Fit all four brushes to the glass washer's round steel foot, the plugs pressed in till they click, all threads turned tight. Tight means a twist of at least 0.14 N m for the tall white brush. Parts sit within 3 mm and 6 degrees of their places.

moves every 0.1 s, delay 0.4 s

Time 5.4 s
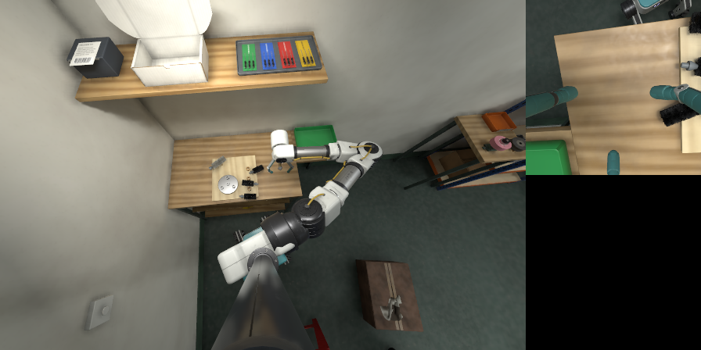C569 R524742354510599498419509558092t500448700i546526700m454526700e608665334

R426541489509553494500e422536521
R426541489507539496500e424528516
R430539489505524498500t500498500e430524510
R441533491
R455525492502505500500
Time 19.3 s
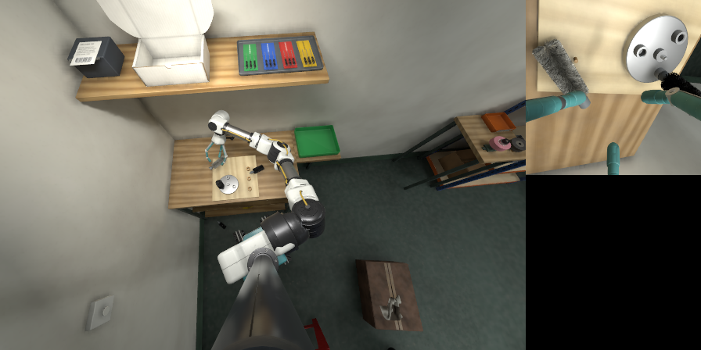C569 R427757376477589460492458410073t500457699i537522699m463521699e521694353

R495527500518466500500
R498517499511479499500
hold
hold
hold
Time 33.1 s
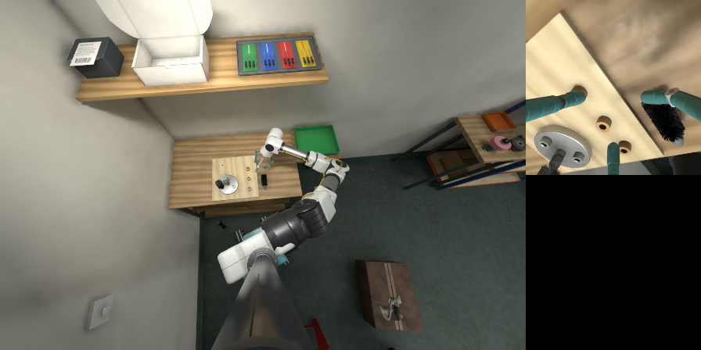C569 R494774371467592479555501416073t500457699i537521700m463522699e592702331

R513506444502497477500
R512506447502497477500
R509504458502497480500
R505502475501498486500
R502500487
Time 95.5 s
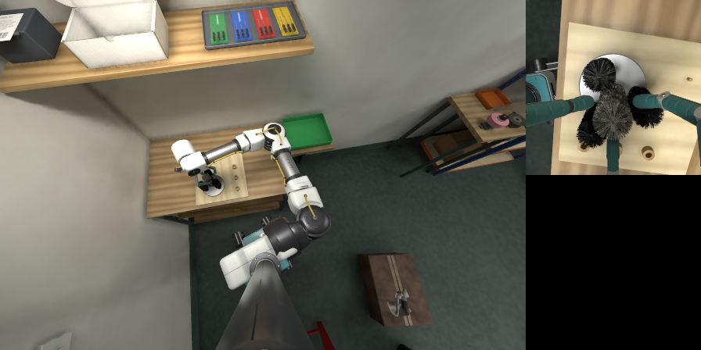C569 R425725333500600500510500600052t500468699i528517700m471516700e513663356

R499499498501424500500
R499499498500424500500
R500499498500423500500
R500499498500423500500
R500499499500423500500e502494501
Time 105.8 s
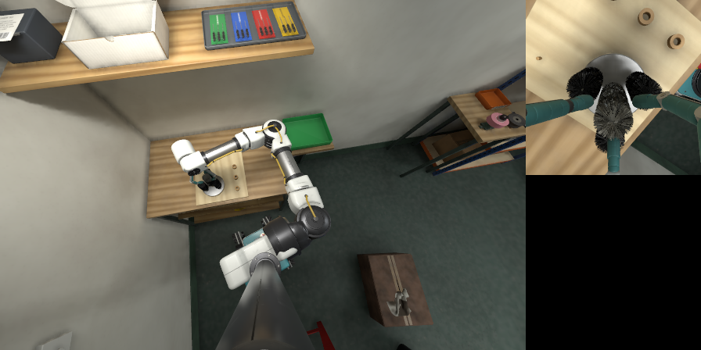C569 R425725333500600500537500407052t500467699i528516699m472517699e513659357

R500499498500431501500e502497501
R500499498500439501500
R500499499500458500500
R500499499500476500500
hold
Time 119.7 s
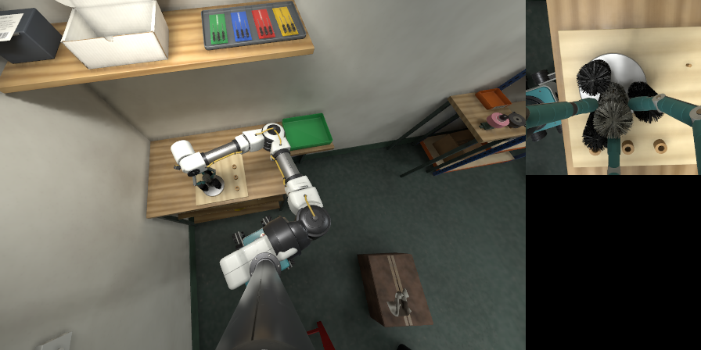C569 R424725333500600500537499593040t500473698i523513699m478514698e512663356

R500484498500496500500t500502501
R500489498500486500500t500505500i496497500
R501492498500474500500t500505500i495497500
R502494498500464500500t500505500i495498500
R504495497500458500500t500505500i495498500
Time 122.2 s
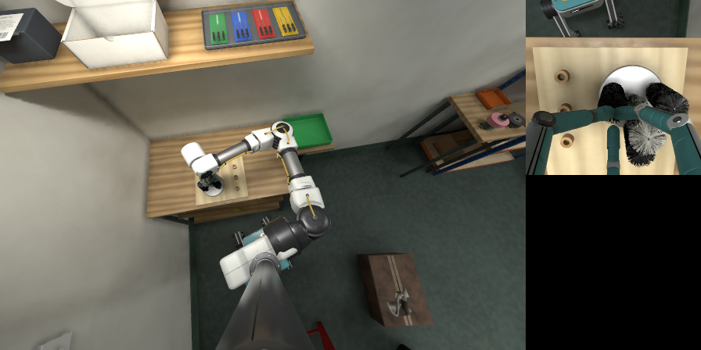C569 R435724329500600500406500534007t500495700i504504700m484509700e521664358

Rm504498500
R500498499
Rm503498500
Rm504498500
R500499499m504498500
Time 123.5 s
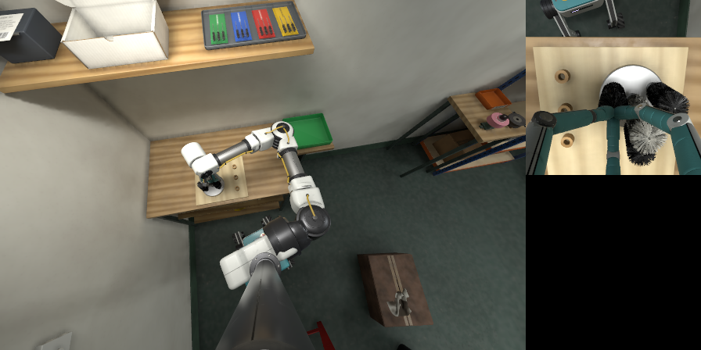C569 R435724329500600500406500534000t500495700i504504700m494504700e522664358

R500513499
R501516499t500508496i490492495m509494496
R500519499t500512495i485489493m514491494
R501521499m514491494
R501521499
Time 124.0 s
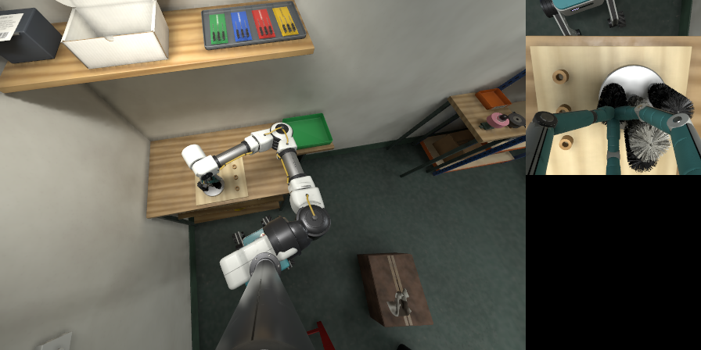C569 R435727330500600501406500534000t500496700i504504700m494504699e521665358

R501522499
hold
R501517499
R501512499
R500505499
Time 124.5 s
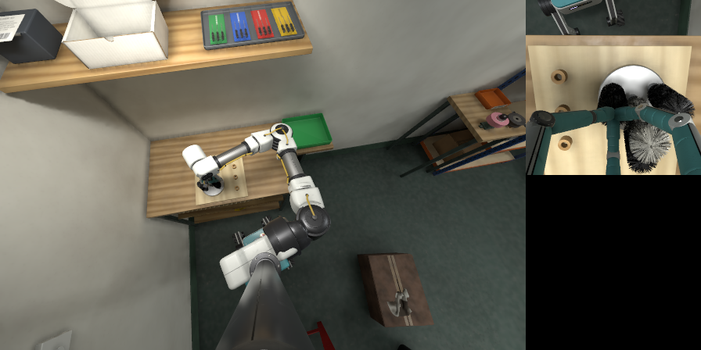C569 R434728331499600501406499534000t500496699i503504699m494503699e520666359

R500499499499501499500e502495501
R500493499
R500487499
R499477500
R497469502
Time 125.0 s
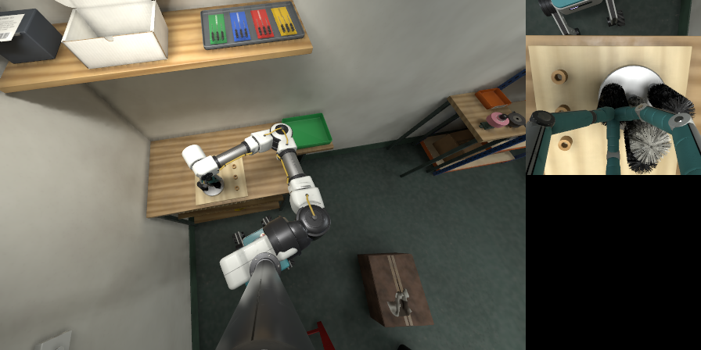C569 R434728331500600501406500534000t500496699i503504699m494503699e520666359

R491468509
R484470517
R478479524
R474489528
R474503529t500511496i487491494m512494495
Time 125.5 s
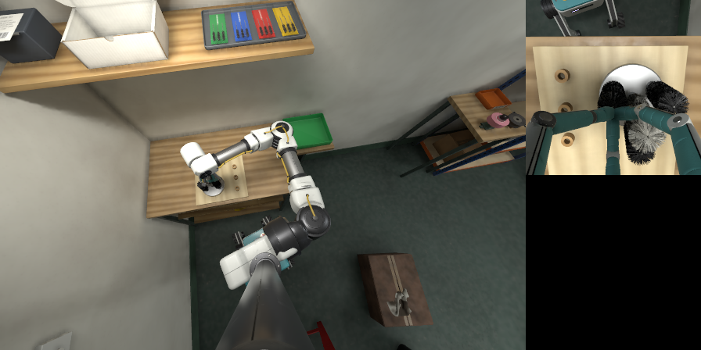C569 R435723330500600500406500535000t500496699i503504699m494503699e521662358

R476515527t500505499i495495498m505498499
R482523520
R488526513t500505498i494495498m505498498
R493520506
R497512502t500505498i494495497
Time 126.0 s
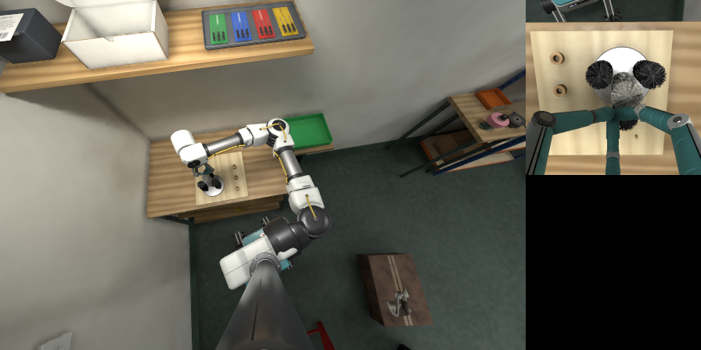C569 R427716339500600500406501535000t500496699i503504699m494503699e516658357

R499505500
hold
Rt500504498i494496497
Rm506497498
hold
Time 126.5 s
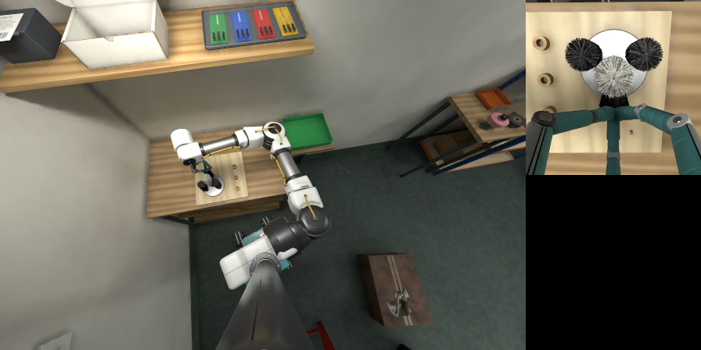C569 R423724345501600500406501535000t500496700i504504700m494504699e513662356

R499502498i495496498
R499506498500499500500
R499510498
R499512498
R499513498
R500513498
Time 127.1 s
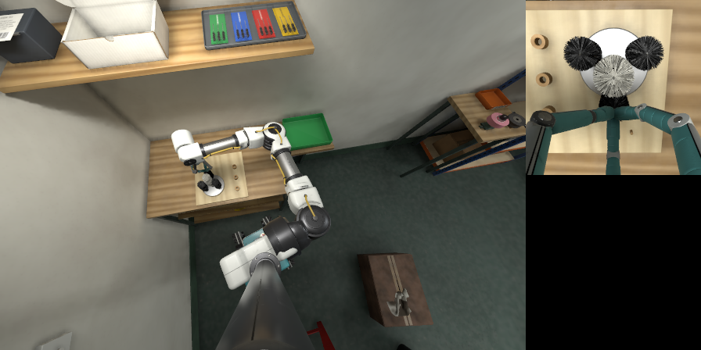C569 R423725345500600500406500535000t500495699i504504700m494503699e513662356

R500515499t500506498i494495498m507497498
R501518499t500510496i488492495m512494495
R500520499t500513496i486491494m515493494
R500521499
hold
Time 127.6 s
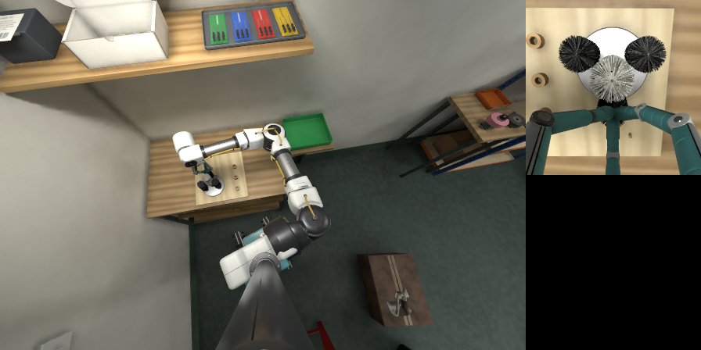C569 R422728345500600500406500534000t500495699i503504699m494503699e513664356

R500521500t500513496i485490494
R500517500
R500512499
R500505499e503499501
R500498499e504494502
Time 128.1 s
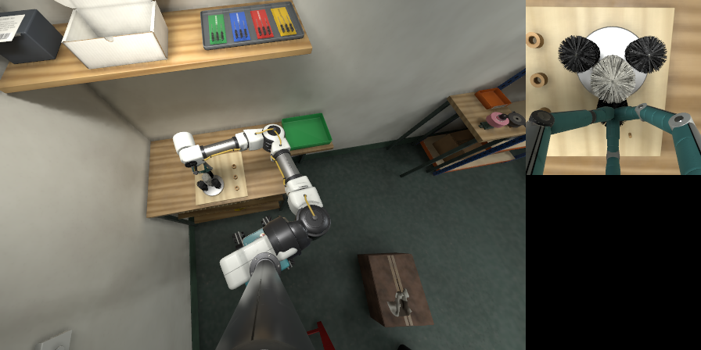C569 R421728346499600501406499534000t500496698i503504698m495503698e511665357

R500492499
R500486499m514492494
R500477496m514492494
R499470492
R496468484
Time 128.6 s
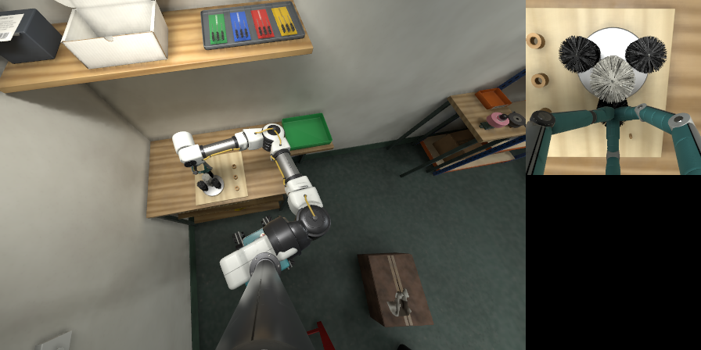C569 R421728345500600500406500534000t500496699i503504699m494503699e512664356

R492470476
R489479467
R486489461
R486503460t500506498i493493497m507496498
R487515463t500504499i495495498m505498499
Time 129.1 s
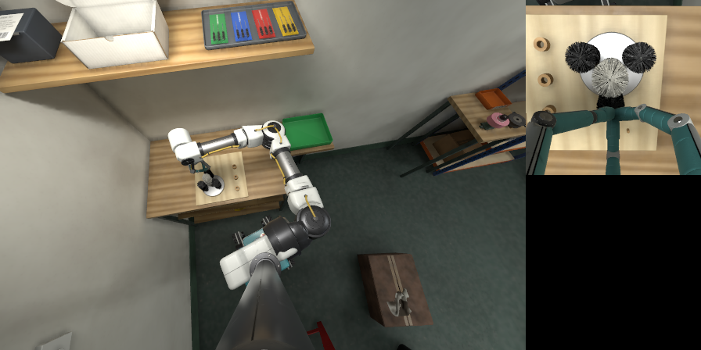C569 R422719342500600500406500534000t500497699i503504699m494503699e512659356

R491523472
R494526481
R497520490m506497498
R498513495
hold
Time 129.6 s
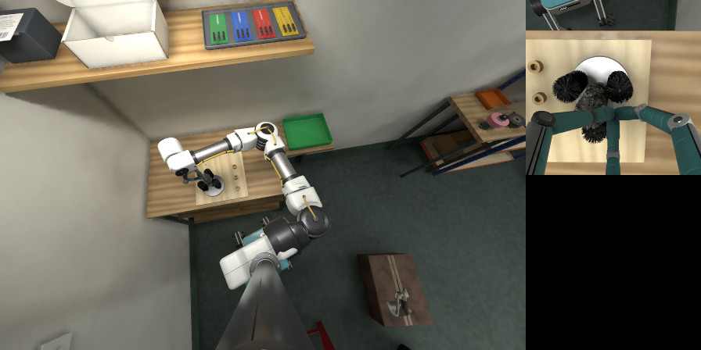C569 R417718329500600500406500534000t500496700i504504700m494503700e505658353

hold
hold
hold
R500503499
R500508499
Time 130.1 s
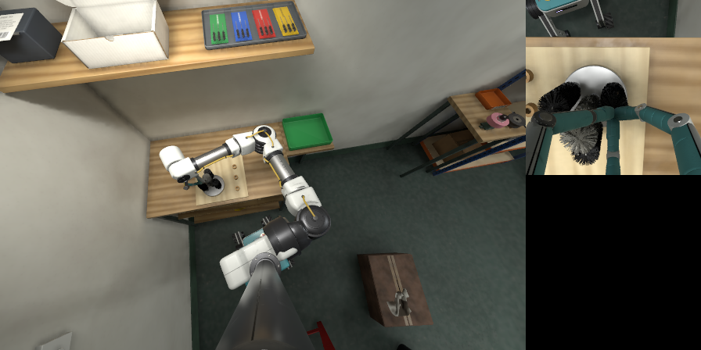C569 R416724326500600500406500534000t500496700i504504700m494503700e503662352

R500511499i494496498
R500513499500501501500
R500513498
R500513498t500504498
R501516499t500506498i493494497m508496497
R500519499500500499500t500511496i487491495m513493495
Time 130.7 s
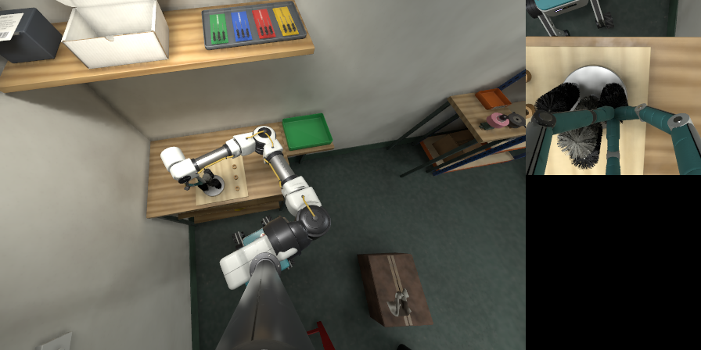C569 R416726326500600500406500534000t500496700i504504700m494503700e503663352

R500521499t500512496i486490494m515492494
R500522499t500512496
Rt500512496
R500521499i485489494
R500516499
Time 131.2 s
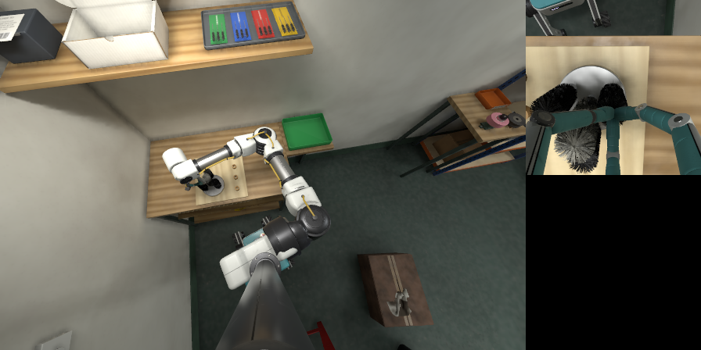C569 R414728327498600500406498535000t500496699i503504699m494503699e503665353

R501510499
R501504499
R501497499e503494502
R501491499
R501487498t500512496
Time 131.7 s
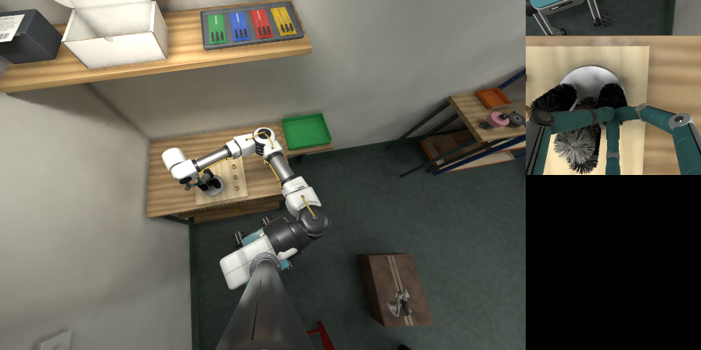C569 R414728327498600501406498534000t500496698i503504698m494503698e501665353

R501486498
hold
hold
hold
hold
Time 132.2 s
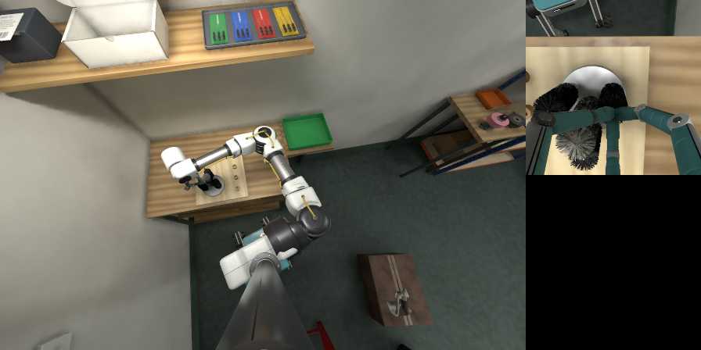C569 R416726326500600500406500535000t500496699i503504699m494503699e503663352

R500483498t500511496i487490494m513493495
R501466496t500488504i507502503m493505503
R504448493t500447508i549526508m453528508e500463502
R508440489t500416502i568537503m429542502e502452502
R512436486t500432495i565537495m437536495e504447501
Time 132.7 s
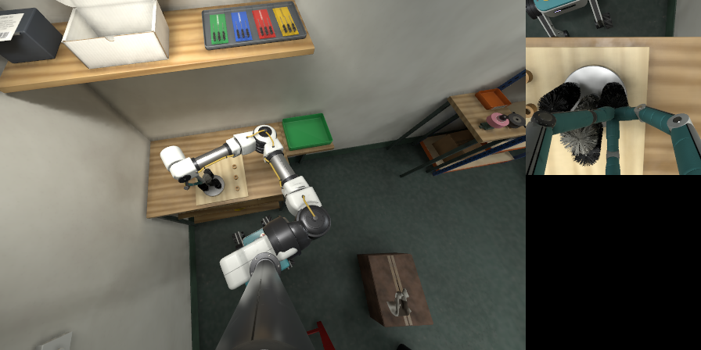C569 R416724326500600500406500535000t500496699i503504699m494503699e504662353

R514437483t500464492i535520492e508440500
R515444482e509448498
R514455483e507458497
R510470488
hold
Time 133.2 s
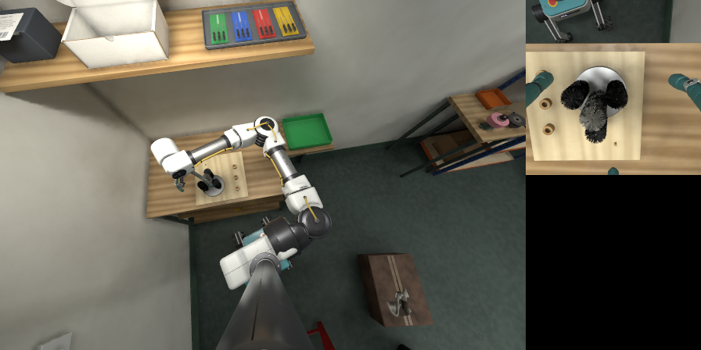C569 R419705323499600500406499535166t500410702i576544703m422545702e504649353

hold
hold
hold
hold
hold
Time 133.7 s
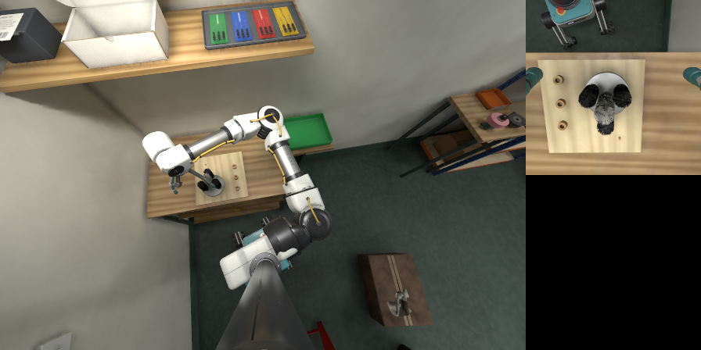C569 R423691319499600500406499534175t500404699i583548700m416548700e507634353

hold
hold
hold
hold
hold
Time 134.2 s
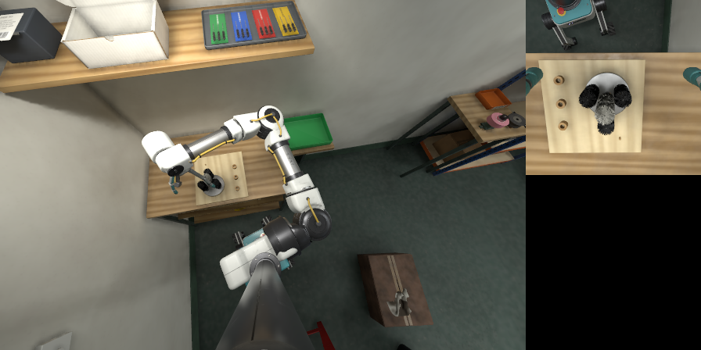C569 R423690319500600500406500535175t500404699i583548700m416548700e507634352

hold
hold
hold
hold
hold
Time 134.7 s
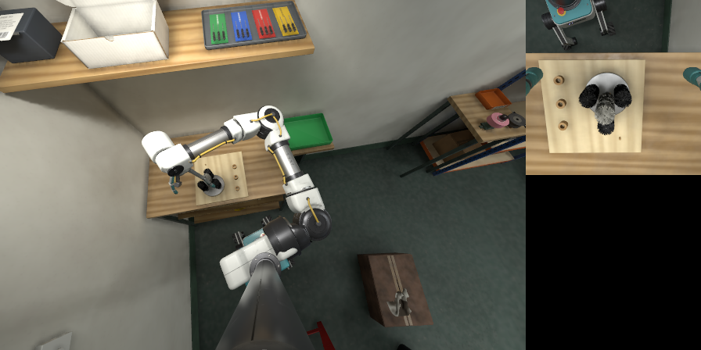C569 R423690319500600500406500535175t500404699i583548700m416548700e507634352

done
